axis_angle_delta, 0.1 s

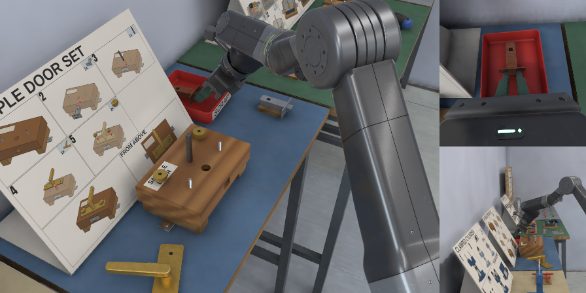R 807 81 30, 44 45 -78, 72 -70 0, 15. Base. Camera -51 343 688, 69 -25 -68, -34 -94 0

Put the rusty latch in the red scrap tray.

position: 0.0 0.0 -0.7; rotation: 0.55 -0.71 -0.44 0.1; gripper: 0.0
base: 0.0 0.0 0.0
